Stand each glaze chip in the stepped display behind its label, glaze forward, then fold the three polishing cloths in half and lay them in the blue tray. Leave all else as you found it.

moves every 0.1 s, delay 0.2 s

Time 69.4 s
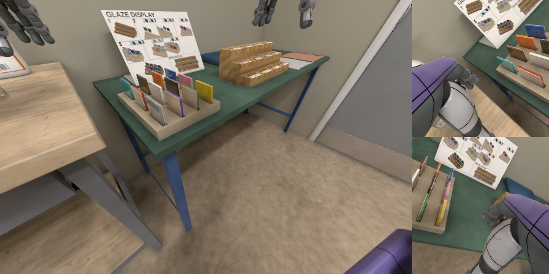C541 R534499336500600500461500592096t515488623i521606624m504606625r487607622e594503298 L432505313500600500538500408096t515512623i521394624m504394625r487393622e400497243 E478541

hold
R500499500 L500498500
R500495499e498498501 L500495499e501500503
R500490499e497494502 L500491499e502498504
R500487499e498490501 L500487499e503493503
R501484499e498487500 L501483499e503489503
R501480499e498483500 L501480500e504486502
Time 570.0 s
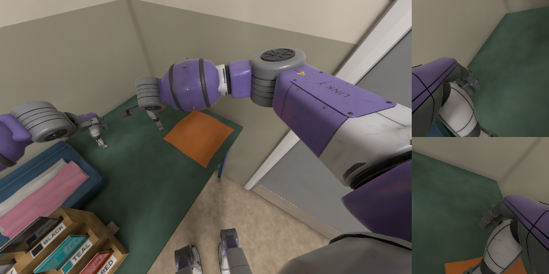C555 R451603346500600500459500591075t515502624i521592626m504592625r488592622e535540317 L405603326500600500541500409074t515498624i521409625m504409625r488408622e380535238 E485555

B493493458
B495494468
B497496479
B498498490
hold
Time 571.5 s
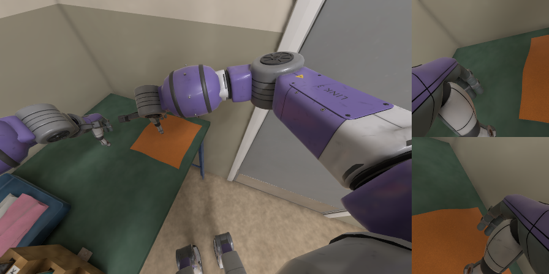C555 R454606342500600500470500596054t515512624i521582626m504581625r488582622e536542317 L407606327500600500530500405052t515486624i521419625m504419626r488419622e380536239 E485555

R512512477500516499500t500502500i500494500m500495500r500495500 L512512506500516500500t501494499i500504499m500502499r500505500
R512512477500515499500t500503500i500497500r500497500 L511512506500516500500t500499500i500503500m500503500
R513512476500516500500t500501500i500498500m500499500 L511512506500516500500t500497500
R513512477500516500500t500507499i500495499m500498500 L511511506500515500500t500501500i500499500m501500500
R512512478500515499500t500501500i500499500m500499500e492511495 L511512505500515500500t500493499i500504499m500502499e505498513
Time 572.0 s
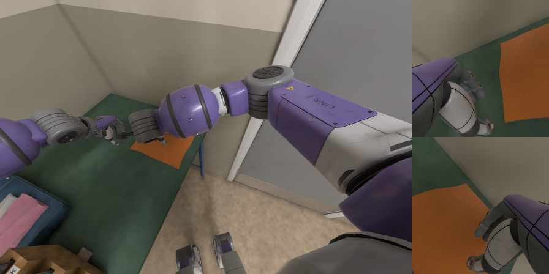C555 R460612329500600500499500600033t515522624i521569626m504570625r488571622e534548315 L413613330500600500500500400034t515477624i521429625m504428625r488430622e382538243 E485555

R510514481500514499500t500501500i500501500e490505496 L510514505500514500500t500499500i500501500m500501500
R510517483500513499500e489502496 L508517505500513500500t500498500i500502500
R508518488500511500500e490502497 L507518504500511500500t500493499i500505499m500503499
R506519491500509500500i500501500e493507496 L506518503500509500500t500501501i500499500m500500499
R504516494500507500500 L504516502500507500500m500499500
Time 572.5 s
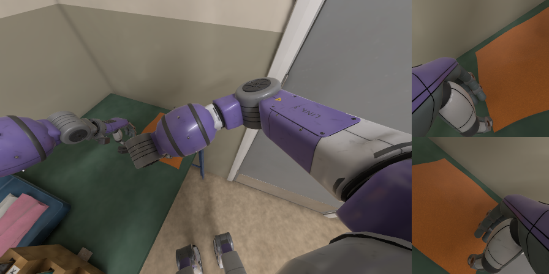C555 R467620318500600501527499596028t515525624i521568625m504569625r488569622e530553313 L419620334500600500473500404028t515475624i521432625m504431625r488431622e385538250 E485555

R503511496500505500500 L503511502500505500500i500497501
R502507497 L502507501500503500500
hold
hold
hold
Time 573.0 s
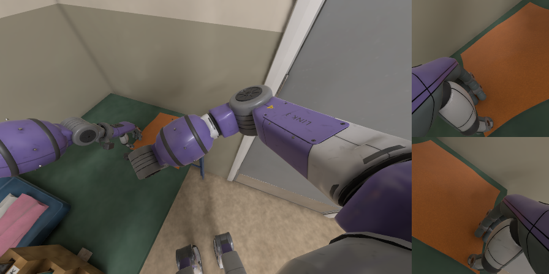C555 R469627314500600501539499592029t515525624i521569626m504569625r488569622e528557311 L421627335500600500461500408029t515475625i521431625m504431625r488431622e387541254 E485555

R500502500 L499502499
R500505500 L500506500
R500506500 L500507500
R500504500 L500504500
R500503500 L500503500
R500502500 L500503500
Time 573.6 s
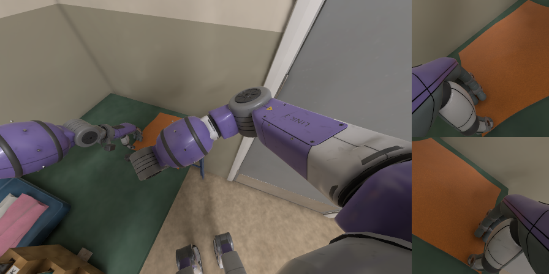C555 R469629314500600501538499592029t515525624i521569626m504569625r488569622e527557310 L421629335500600500461500408029t515475625i521431626m504431625r488431622e388542254 E485555

R500503500 L500503500
hold
L500504500i500499500
R500502500
L500503499t500499499
hold
Rt500499501m500501500
Ri500499500 Lt500499500m500500501
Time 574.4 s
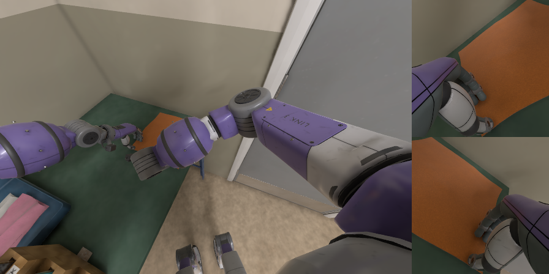C555 R469630315500600501538499592029t515525624i521569626m504569625r488569622e527558310 L421630335500600500461500408030t515476625i521432625m504431625r488431622e388543254 E485555

Lr500502500
R500502500 Lt500495500i500502500m500501500r500506500
Lt501492498i500504499m500502499
Rt501498500 Lt500493499
R500502500499501500500 L499503499500500500500t500497500r500502500
Lt500501500i500501500m500501500
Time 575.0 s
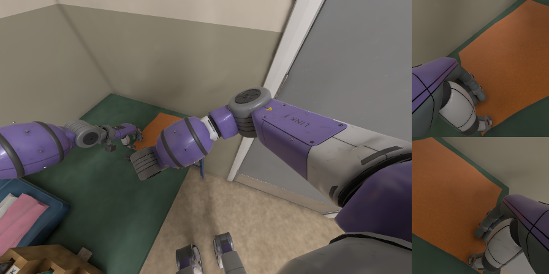C555 R469630315500600501538499592028t515525625i521568626m504569625r488569622e527558310 L421630335500600501461501408023t515471623i521433625m504432625r488436622e388543254 E485555

Rt501498500i500501500 L499503498500500500500t500503501r500501500
Rm500499500 Lr500501500
hold
Lm500500501
Lr500501500
hold
Rt502498500 Lm500501500
hold
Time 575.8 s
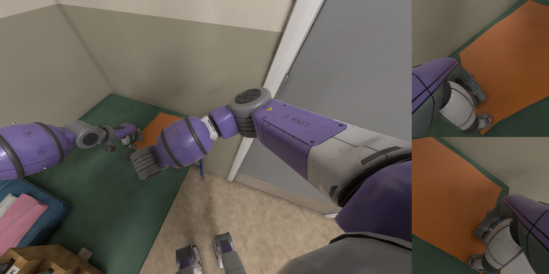C555 R469630315500600500539500592029t515524624i521568625m504569625r488569622e527558310 L421630335500600502461502408021t516470624i521434625m504433625r488439622e388543254 E485555

hold
Rm499500500
R500502500 L499504498500500500500
hold
Rt500504500i500496500m500495500r500495500 Lt500499500i500503500m500502500
R501502501 L499504499t500491498i500507499m500504499
Ri500495500r500495500 L500503500t501483494i500512497m500506498
R501503502t499505500i500494500m501495500r500495500 L500503501t502480493i500512496m500507498r500501500
R501502503i500494500m500495500r500495500 L500503502i500509497m500506499r500502500
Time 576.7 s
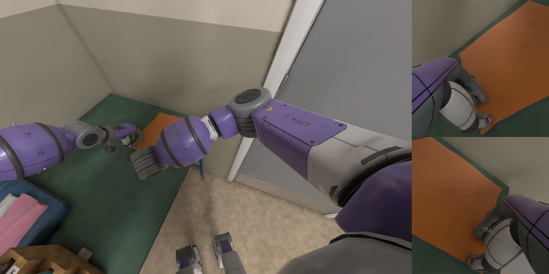C555 R469630315500600500539500592026t516525624i521567626m503565625r488566622e527558310 L421630335500600502461502408019t516469624i521436625m504434625r488439622e388543254 E485555

R501502502t500505500i500493500m500495500r500494500 L500502501t501492497r500503500
R501502502t500506500i500493499m500495500r500494500 L500502501i499507498
R501502503t500505500i500492499m500495500r500494500 L501503502t501492497m500503499r500502500
R502503503t500505500i500492499m500495500r500494500 L501503502t501491497i499508498m500503499r500502500
R502502503t500507500i500493500m500495500r500494500 L500502503m500503500
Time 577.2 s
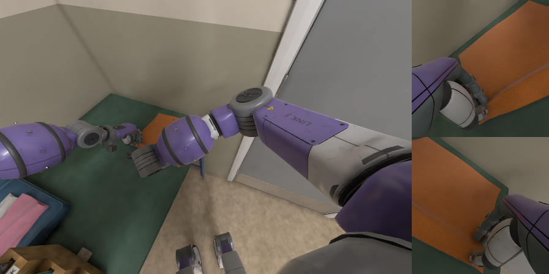C555 R469629316500600500539500592015t515530625i521561626m504558625r488558622e528557311 L422630336501600502461502408000t516457620i521443623m504441623r488441622e388543255 E485555

R502502503t500503499i500494500m500495500r500494500 Lt501490497i500509498r500502500
Ri500493499m500495500r500495499 Lt501489496i500509497m500503499
Ri500493498m500494500 Lt501488496i499510497m500503499r500502500
Rt500511498i500495498m500499499 Lr500502500
Rt501520495i499492497m501498498r500499500 L500502501t501487495
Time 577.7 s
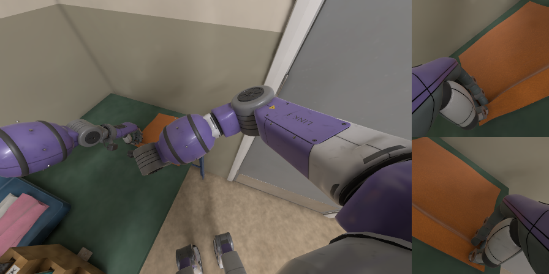C555 R470629317499600500539500592006t515530625i521552626m504551626r488549622e529557311 L422630337501600502461502408000t516457621i521444624m504443624r488444622e389543255 E485555

Rt502528491i498488495m501497497 Li500511496m501503499r500502500
Rt503527490i498486494 Lt502487495
Rm500496498
R500502501 L499502500t501486495
Ri501487494 Lm500503499
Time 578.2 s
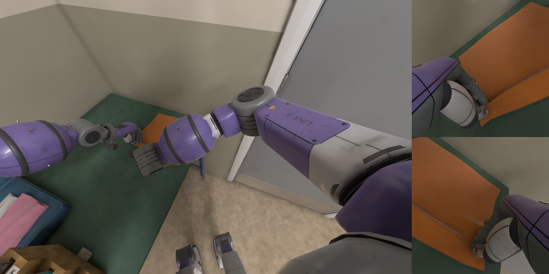C555 R470630317499600500539500592000t514541623i519549625m505548624r488547621e529557311 L422630337501600502461502408000t516457621i521444625m504445623r488447622e389543255 E485555

Rt504519492
Lt501486494i499512495r500501500
Lm500504499
Ri495492497
Ri495493497
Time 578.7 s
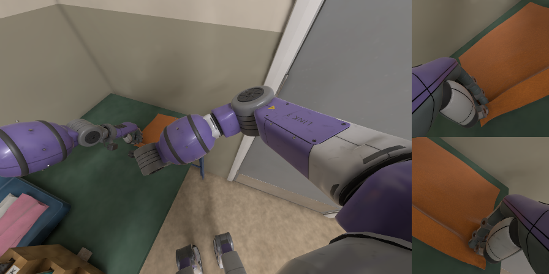C555 R470630317500600500539500592000t514546622i525545624m504547624r488547621e529557311 L422630337501600502461502408000t516457622i521443625m505445623r488447622e389543255 E485555

Rt503514494i495491496m501495498 Li499513496
Ri497489495
R501498501 L500499501t501485494r500501500
R501494502 L500495502i498513495
R501492503 L500493502m500504499
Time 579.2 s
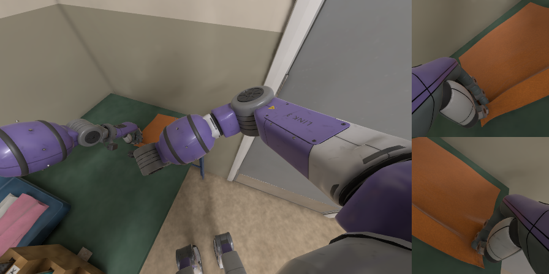C555 R470630317500600500539500592000t512546621i519547624m504548625r488547621e529557311 L422630337501600502461502408000t516457622i522444625m504446624r488448622e389543255 E485555

R500491502 L500491501t501484493i499514494r500501500
R500492501 L501491501m500504498
R501492501 L501491502t502484493
R501492501t506511495i502494497m500495496r500504500 L500492502m500504498
R500492501t504502499i503499500m499498498 L500492501
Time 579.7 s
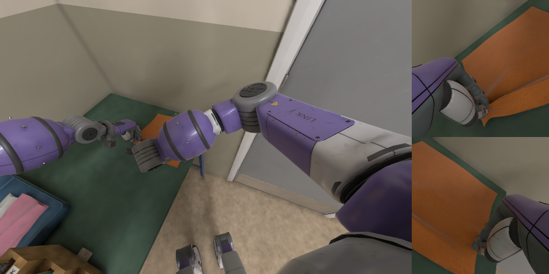C555 R470626318500600500539500592000t511546621i518545624m505550626r488547621e530555312 L422626337500600502461502408000t516456622i522444625m504446624r488449622e388542255 E485555

R500495501t503495501i503504502m499500500
Rm499501501 L500499500
Rt501495501i501503501
hold
Rt501496501i502503501m500501500
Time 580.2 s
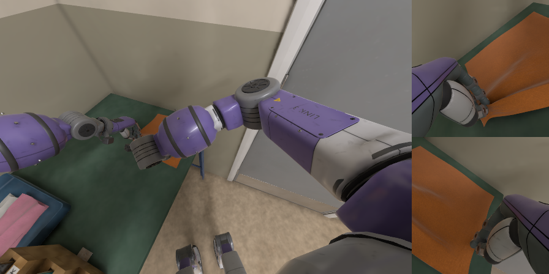C555 R471623318500600500539500592000t512545621i522547625m503550626r488551621e530553313 L422623338500600502461502408000t516456622i523444625m504447624r488450622e388540254 E485555

R497503498t501492502i502509503m500505501r500505501
R495505495500499499500t501483502i502517503m499512501r500512501
R493506494t501480502i501517501m500519500r500515500
R493506494i500513499
R495506496t501492500i499511498m501509499r500510499
R497505498t501498500i498508499r500506500
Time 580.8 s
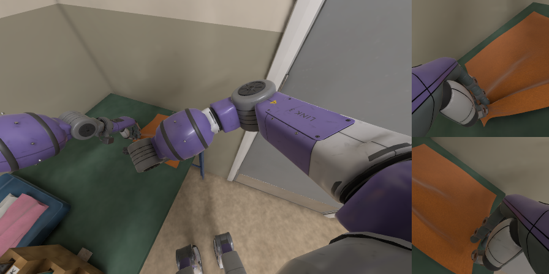C555 R469624317501600500538500592017t513529623i524560628m502563627r488561622e528554312 L422623338500600502461502408000t516456622i523444625m504447624r488450622e388540254 E485555

R499505499
R500505499
Rm501499500
Rt501501501i499499500
hold
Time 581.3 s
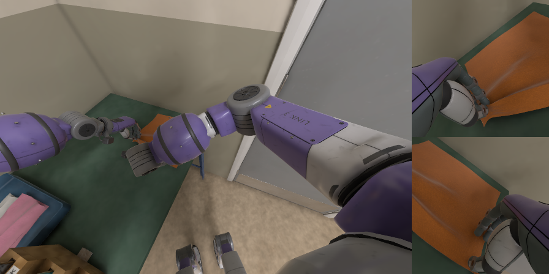C555 R467627315501600500538500592034t514522624i522571626m503572626r488571622e526556310 L422623338500600502461502408000t516456622i523444625m504447624r488450622e388540254 E485555

Rm500500499
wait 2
R500502500
R500506500
R500507500
R500504500
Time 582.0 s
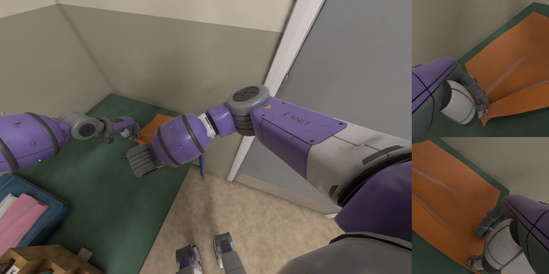C555 R467628315501600500538500592032t515523624i521570626m504571625r488571622e526556310 L422623338500600502461502408000t516456622i523444625m504447624r488450622e388540254 E485555

R500503500
R500503500i500501499
Rt501500500
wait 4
Rt502500500m500499501
R500502500
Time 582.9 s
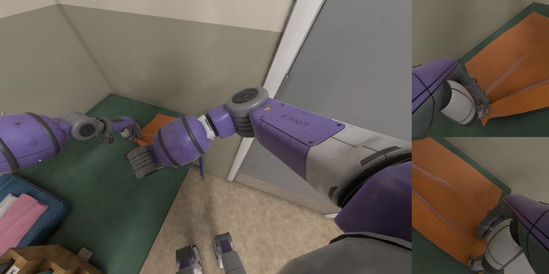C555 R467630316501600500538500592033t514523624i521571625m504570625r488571622e526557310 L422623338500600502461502408000t516456622i523444625m504447624r488450622e388540255 E485555

hold
R500502500
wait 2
R500502500501501500500
Rt502501500
hold
Rt503501500
Rt501505500i500497500m500494499r500495500
hold
R500502501i500497501m500494500r500495500
R501502502501500499500t501506500i500497500m500495500r500495500
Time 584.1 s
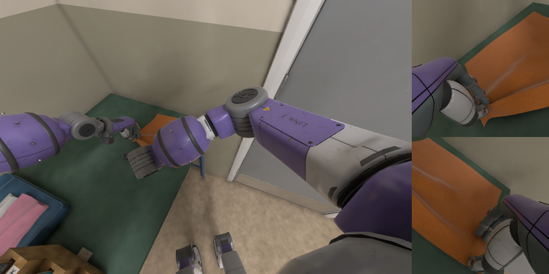C555 R467630316501600501539499592032t514523624i521570625m504570626r488570622e525557310 L422623338500600502461502408000t516456622i523444625m504447624r488450622e388540254 E485555

R502502503t501506500i500496500m500495500r500495500
R502502504t501502500i500495500m500495500r500495500
R502503504t501502499i500496500m500495500r500495500
R502502504i500495500m500495500r500495500
R503502504i500495500m500495500r500495500
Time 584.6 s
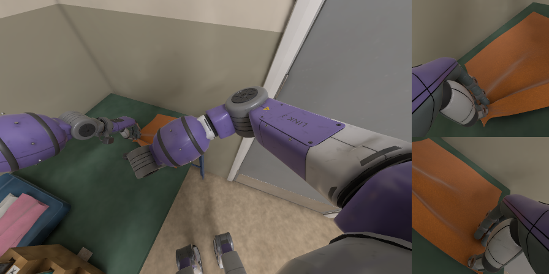C555 R467629316501600501538499592025t514523625i521564625m504560625r488561622e525557310 L422623338500600502461502408000t516456622i523444625m504447624r488450622e388540255 E485555

R502502504i500495500m500495500r500495500
R502502504i500495500m500495500r500495500
R502501504502500500500i500495500m500495500r500494500
R502502504i500495500m500495500r500494500
Ri500494500m500495500r500495500
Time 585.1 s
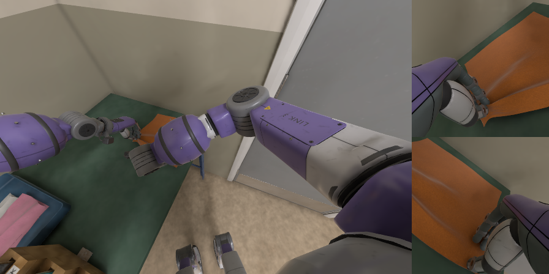C555 R468630317501600501538499592020t514520625i521557625m504553625r488554622e526557310 L422623338500600502461502408000t516456622i523444625m504447624r488450622e388540255 E485555

Ri500494500
Ri500494499
R501501502t502514498i500496498m500497498
Rt502522495i499493497m501496497
R500502501t503526493i499491496m501495497
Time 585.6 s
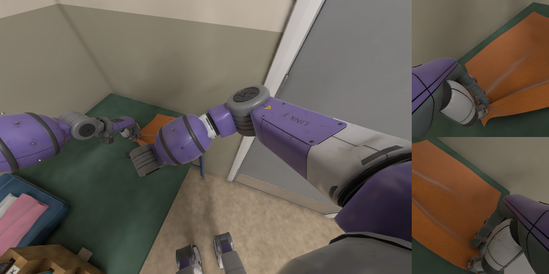C555 R468629318501600502538498592013t514520625i521549625m504547626r487547622e526556311 L422623338500600502461502408000t516456622i523444625m504447624r488450622e388540255 E485555

Ri499492497
R500501500t501513496
R500501500i499491496
R500502500t502513496i499490496
Rt502514496
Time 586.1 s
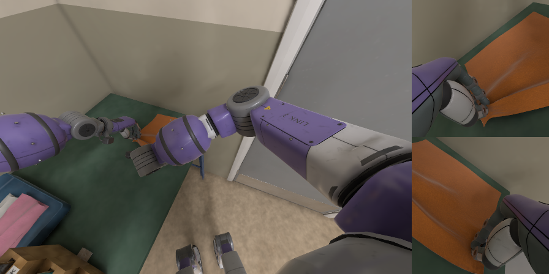C555 R468630318501600503538497592000t515537622i520546624m505543623r487547622e526557310 L422623338500600502461502408000t516456622i523444625m504447624r488450622e388540254 E485555

hold
hold
R500498500
R501495500
R500493500i499490496
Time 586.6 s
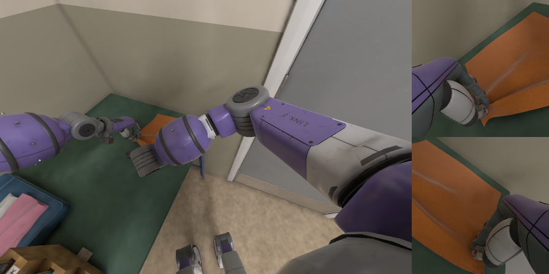C555 R468630318501600503539497592000t515537623i520545624m505543624r487547622e526557310 L422623338500600502461502408000t516456622i523444625m504447624r488450622e388540254 E485555

R500494500t502515495
R500496500
hold
Ri497494497m500501499r500504500
R500500500i497495497
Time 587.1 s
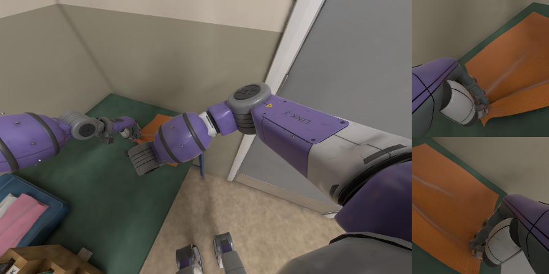C555 R468627318501600503539497592000t515539623i523545624m505544624r487547622e526555311 L422623338500600502461502408000t516456622i523444625m504447624r488450622e388540254 E485555

R499500499t501509497i497498499m500505500r500507500
R498500499499500500500t500494500i500510501m499514502r500510500
R498500498498500501500t500481502i500524502m499523502r500520500
R499500497t500479502i501525501m500524501r500516500
R500501498i500518500m500516500r500509500
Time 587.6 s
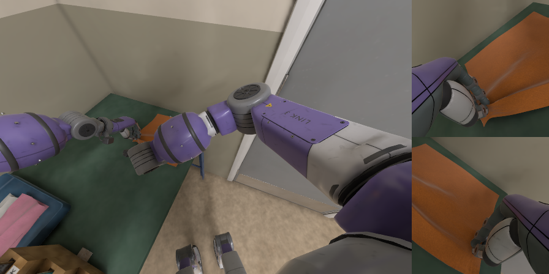C555 R468627318501600502539498592000t515540622i521550625m504550624r487554622e526555311 L422623338500600502461502408000t516456622i523444625m504447624r488450622e388540254 E485555

R500501499499500500500r500508500
Rt500498500i499501499
hold
hold
hold
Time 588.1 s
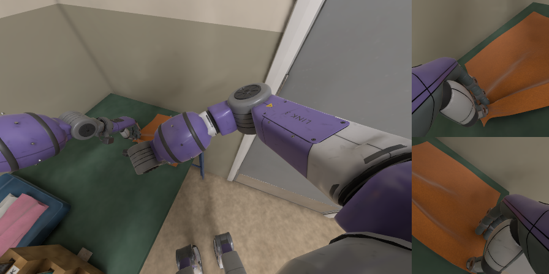C555 R468627317500600500539500592040t515519624i521574626m504574625r487574622e527555311 L422623338500600502461502408000t516456622i523444625m504447624r488450622e388540254 E485555

hold
R500503500
R500506500
R500506500
R500504500
hold
